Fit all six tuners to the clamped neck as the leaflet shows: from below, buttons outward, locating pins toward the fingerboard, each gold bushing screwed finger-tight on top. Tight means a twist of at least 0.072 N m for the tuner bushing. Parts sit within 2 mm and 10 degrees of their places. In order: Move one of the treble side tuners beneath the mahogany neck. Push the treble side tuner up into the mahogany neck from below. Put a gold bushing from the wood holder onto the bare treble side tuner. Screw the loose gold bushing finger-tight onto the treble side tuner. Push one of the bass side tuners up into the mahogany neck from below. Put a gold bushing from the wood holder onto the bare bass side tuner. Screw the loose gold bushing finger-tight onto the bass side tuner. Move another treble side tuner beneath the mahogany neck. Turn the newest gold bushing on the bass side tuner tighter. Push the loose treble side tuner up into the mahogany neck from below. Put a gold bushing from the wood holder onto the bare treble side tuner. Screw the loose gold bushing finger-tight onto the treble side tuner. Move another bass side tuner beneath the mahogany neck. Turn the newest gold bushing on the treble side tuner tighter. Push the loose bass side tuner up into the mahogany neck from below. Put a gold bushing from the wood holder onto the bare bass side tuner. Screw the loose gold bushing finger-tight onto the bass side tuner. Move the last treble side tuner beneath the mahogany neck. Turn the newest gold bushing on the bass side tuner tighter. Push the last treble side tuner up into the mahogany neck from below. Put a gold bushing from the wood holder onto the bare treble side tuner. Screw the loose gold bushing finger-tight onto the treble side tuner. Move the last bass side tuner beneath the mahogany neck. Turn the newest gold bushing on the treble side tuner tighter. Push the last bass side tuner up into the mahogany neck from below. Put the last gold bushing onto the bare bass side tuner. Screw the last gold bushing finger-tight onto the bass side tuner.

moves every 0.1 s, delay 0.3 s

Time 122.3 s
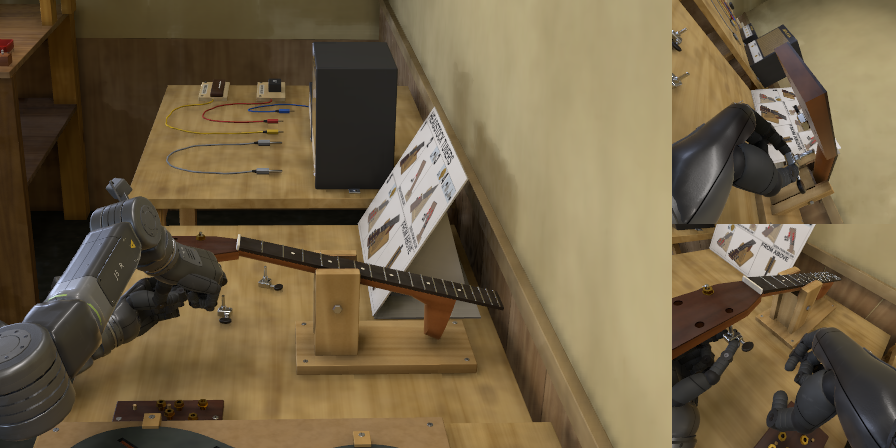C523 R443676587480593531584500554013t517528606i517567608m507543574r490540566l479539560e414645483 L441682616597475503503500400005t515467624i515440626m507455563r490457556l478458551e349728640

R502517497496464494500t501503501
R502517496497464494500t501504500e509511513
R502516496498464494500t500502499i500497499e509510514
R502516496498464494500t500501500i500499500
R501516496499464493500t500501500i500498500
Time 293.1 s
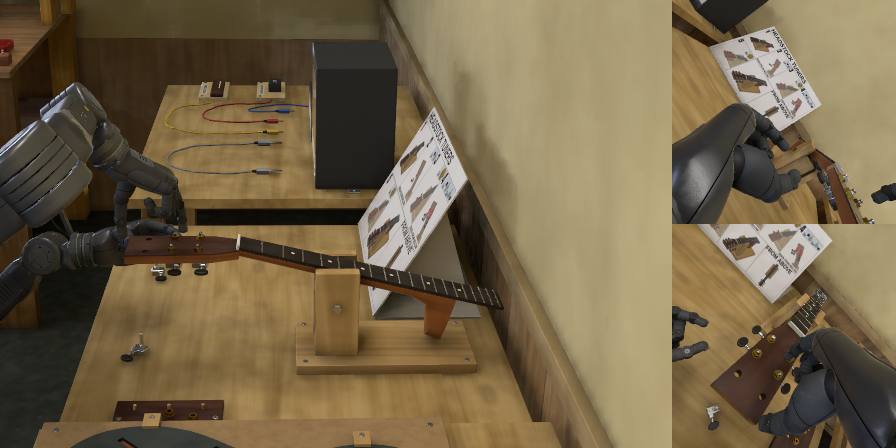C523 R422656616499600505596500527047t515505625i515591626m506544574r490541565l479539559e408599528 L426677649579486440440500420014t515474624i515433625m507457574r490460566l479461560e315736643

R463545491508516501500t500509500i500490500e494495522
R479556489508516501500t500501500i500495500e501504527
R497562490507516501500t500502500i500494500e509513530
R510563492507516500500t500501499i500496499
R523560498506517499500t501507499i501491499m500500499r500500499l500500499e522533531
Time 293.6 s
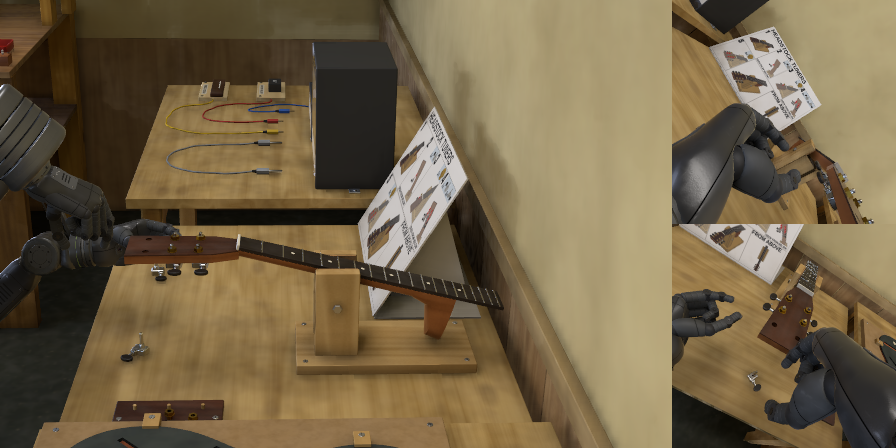C523 R398668614500598519600499502024t515520625i515576626m506544574r490541565l479539559e403595538 L426677649579486440440500420014t515474624i516433625m507457574r490460566l479461560e315736643

R531552504506518499500t500501500i500498500m500500501r500499501l500500501e533551524
R536540510506518499500t500505499i500494499m500500499r500499500l500500499e536560515
R535528513505516498500t499498500i499503500m500500501r500500501l500500501e530556509
R529516513504513498500e520544506
R520507510502509499500e513532502
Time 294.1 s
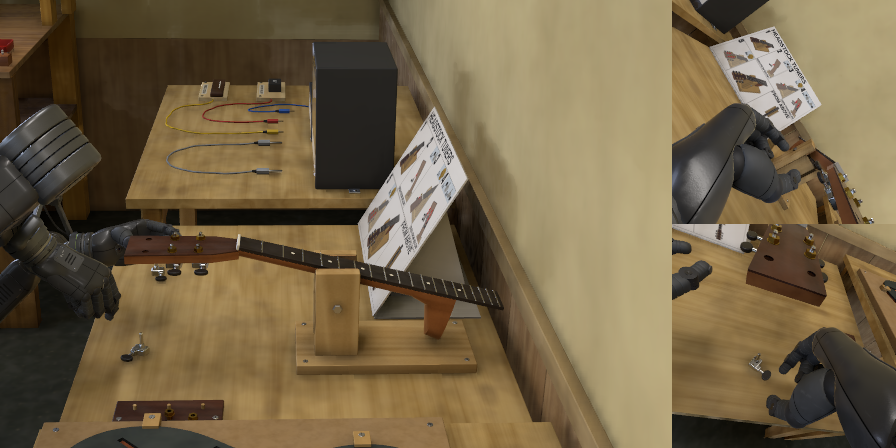C523 R405695613507596528597500477017t516524624i516569625m506544574r490540565l479539559e411607549 L426677649579486440440500420014t515474624i515433625m507457574r490460566l479461560e316736643

R510501506501505499500e507516500
Re503509501
hold
hold
hold
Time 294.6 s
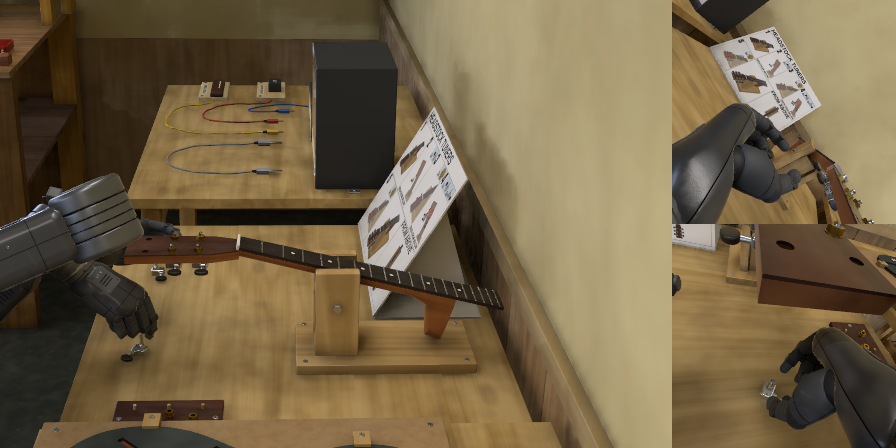C523 R418703619514594531591500459020t515522624i515571625m506544574r490540566l478539560e421627552 L426677649579486440440500420014t515474624i515433625m507457574r490460566l479461560e316736643

hold
R499501499
R499504500e504510499
R500509501e506518500
R501512502e506520501
R501514502
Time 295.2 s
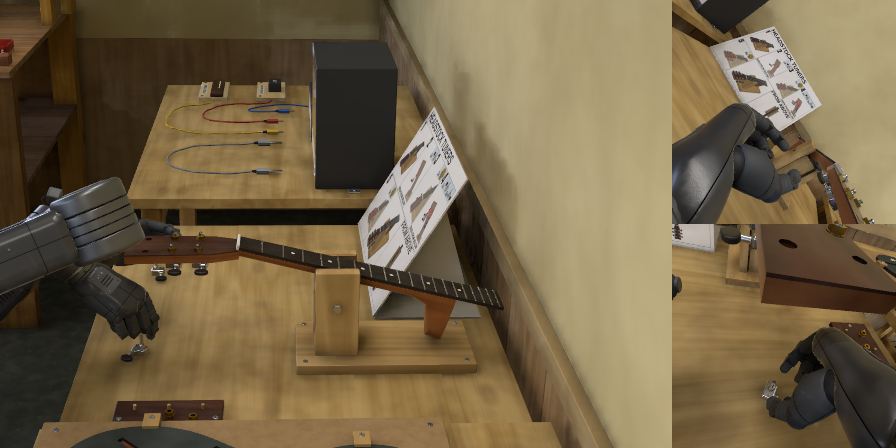C523 R418704619514594531591500458020t515522624i515571625m506544574r490540566l478539560e421628552 L426677649579486440440500420014t515474624i515433625m507457574r490460566l479461560e316736643

R500513502
R499511501
R500508501t500502500i500498500e503513500
R500504500t500504500i500496500
Ri500496500
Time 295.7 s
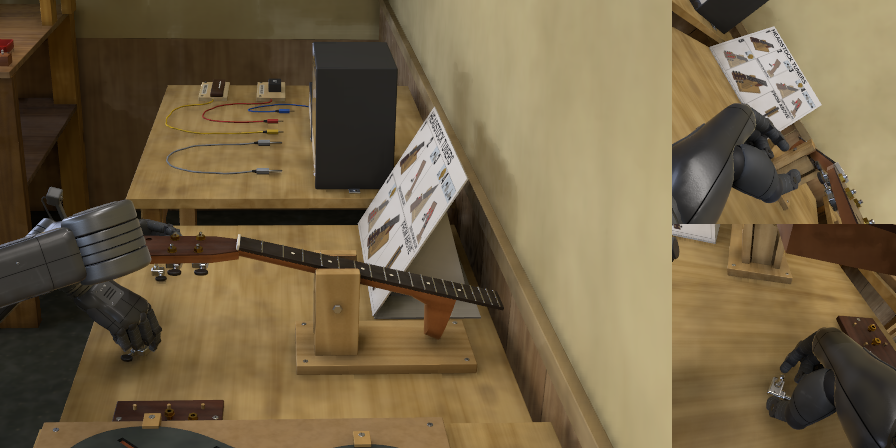C523 R418710620514594531591500459020t515522624i515571625m506544574r490540566l478539560e423636554 L426677649579486440440500420014t515474624i515433625m507457574r490460566l479461560e316736643

Rt500504500i500496500
Ri500496500
Rt500503500i500496500
Rt500503500i500495500
Rt500501500i500498500
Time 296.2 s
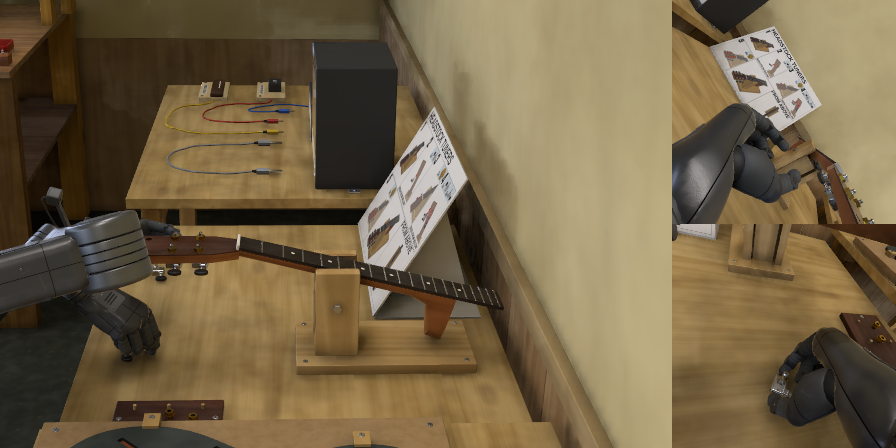C523 R418712620514594531591500459013t515527624i515567625m506543574r490540566l478539560e424639553 L426677649579486440440500420014t515474624i515433625m507457574r490460566l479461560e315735643

Rt501506499i501493498m500500498r500500498l501500498
Rt501512497i502488496m500500497r500500497l501500497
Rt501514496i502487496m500500497r500500497
Rt501515496i502487496m500500497r500500497l501500497
Rm500500497r500500497
Rm500500497r500500497l500500498
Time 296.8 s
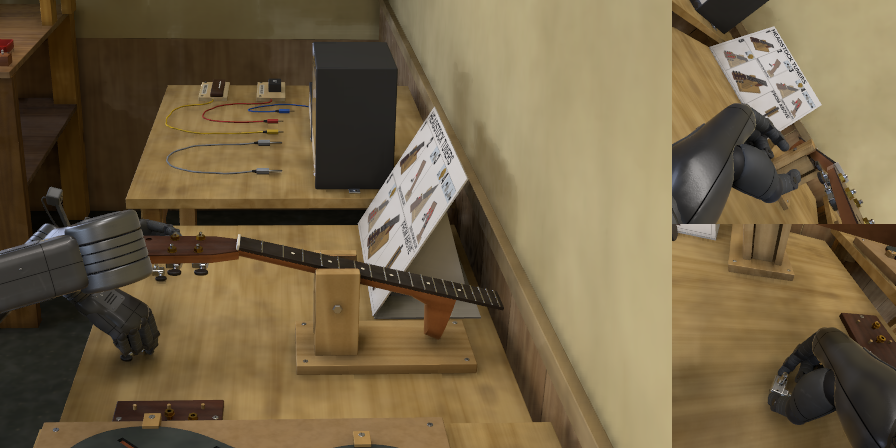C523 R418712620514594531591500459010t515528624i516563625m506544572r490540563l479539557e424639553 L426677649579486440440500420014t515474624i516433625m507457574r490460566l479461560e315735643

Rm500500497r500500497l500500498
hold
Rm500500497r500501497l500501498
hold
Rm500500497l500501498
R499497499m500501498r499501499l500501499
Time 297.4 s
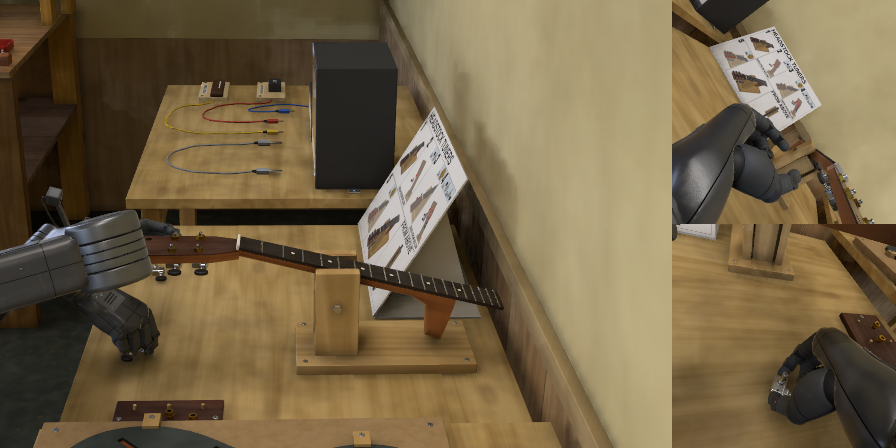C523 R418712620514594531591500459010t515529624i516563625m506544567r491540559l479539554e424639553 L426677649579486440440500420014t515474624i515433625m507457574r490460566l479461560e315735643

R499493498500498500500
R500489495500493500500
R500486491500488500500t502515496m500500499r500502499l500501499e506496475
R501485486500480500500e509501460
R501484481500474500500e508497447
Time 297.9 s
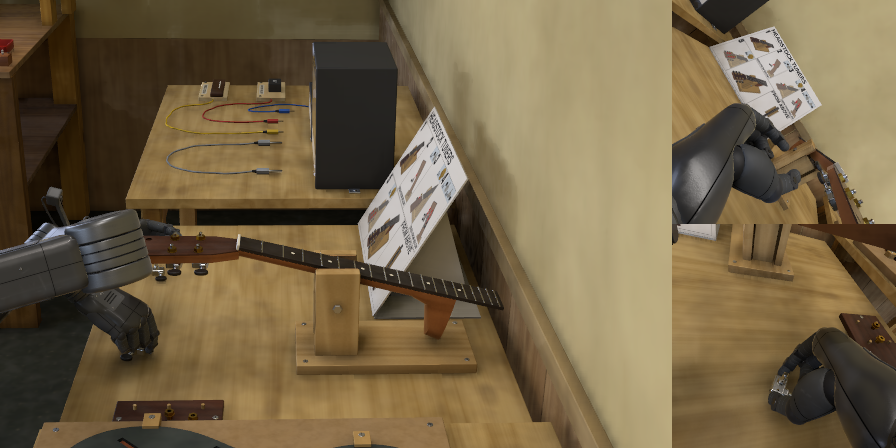C523 R418711620514594531591500459010t515529624i516563625m507545564r490541557l478541552e424638553 L426677649579486440440500420014t515474624i515433625m507457574r490460566l479461560e315735643

R502484477500468500500e504491435
R502483475500465500500e497487430
R502484475500465500500e492491427
R503483474499464500500e486493426
R504482474499464500500e481494428
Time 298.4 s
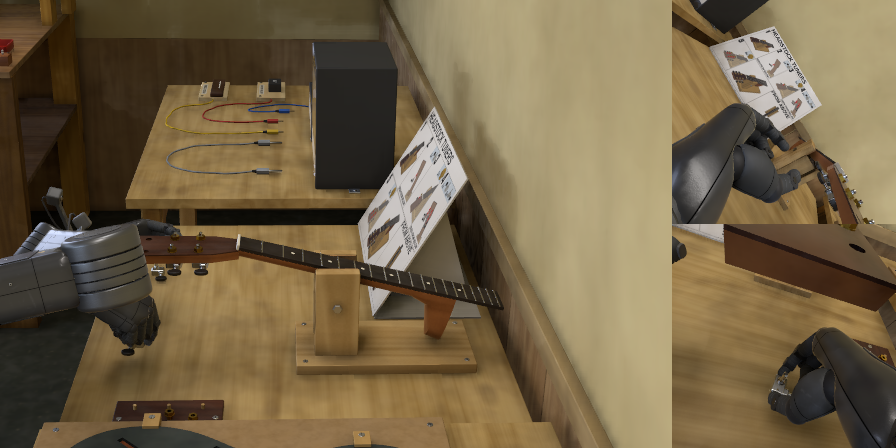C523 R418704614502594533600500493010t515529624i516563625m507545563r490543556l478542551e427635533 L426677649579486440440500420014t515474624i515433625m507457574r490460566l479461560e315736643

R505481474499464500500e476494437 Le500501500
R506481476500467500500e475492449
R506480479501468500500e477493460
R506483481500470500500e483499471
R507483483500471500500e489509477
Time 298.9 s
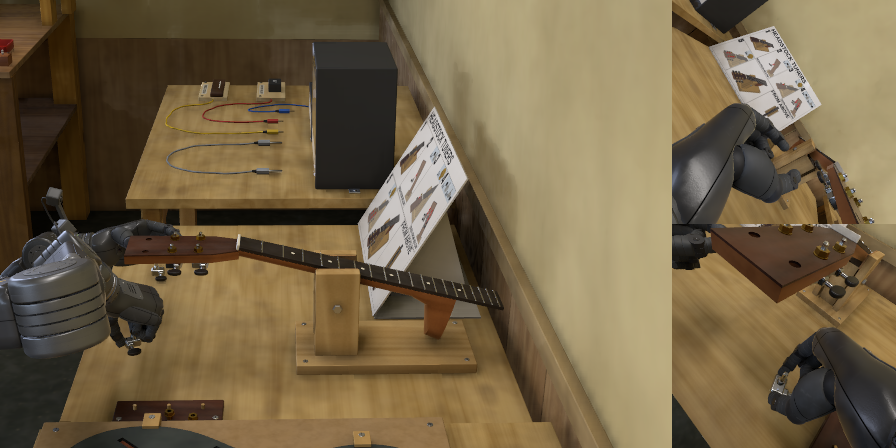C523 R420696600482595526583500555010t515529624i516563625m507545563r490543556l478542551e418631495 L426677649579486440440500420014t515474624i515433625m507457574r490460566l479461560e316736644

R508482484500471500500e496520484 L499499499
R507483484500468500500 L498501493500501500500e496500504
R507483485500465500500 L497503483500502500500e492500509
R507482488501463500500 L494505469500505499500e486499512
R507483492500463501500 L491506456499507499500e483498509
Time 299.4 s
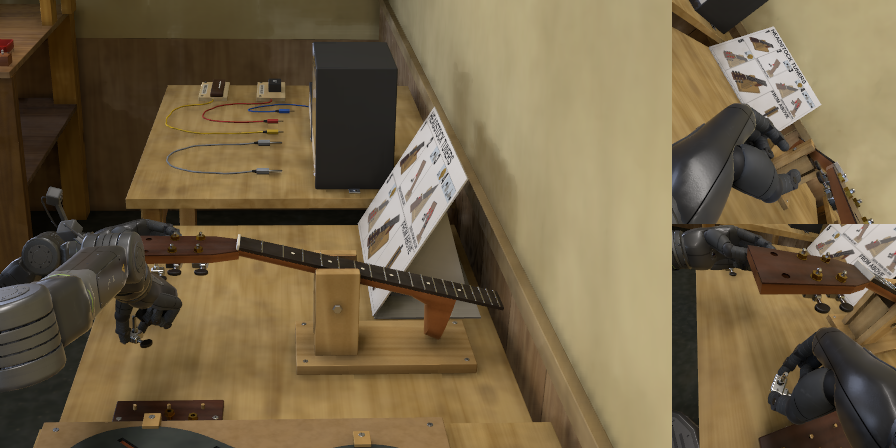C523 R423688591472595517552500586010t515529624i516563625m507545563r490543556l478542551e413633485 L426677648579486440440500420014t515474624i515433625m507457574r490460566l479461560e315735643

R507485495500463501500 L488506444498509498500e483499500
R507487498500463500500 L487506435497510497500e486501481
R507488501500464500500 L490505431496509497500e491503461
R507489503500465500500 L495502431496507496500e496501450
R506491504499468501500 L502499438497505496500e502499457
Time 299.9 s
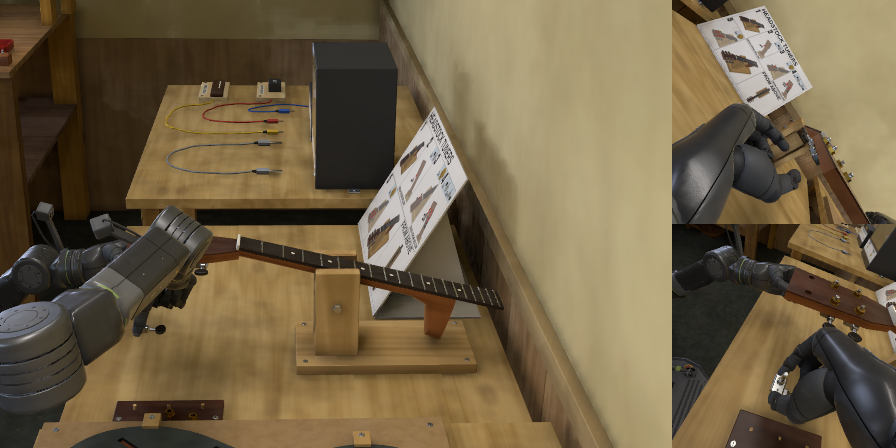C523 R427680585467594497489500599010t515529624i516563625m507545563r490543556l478542551e420640493 L423680629572484433432500427014t515474624i516433625m507457574r490460566l479461560e308735644

R504493504499473500500 L505499447497504496500e506498469
R502495504499480500500 L506499462e508498484
R501497503500487500500 L504500476498502499500e507499492
L501498489499501499500e505500498
R499499501499498500500 L500500496e502501500
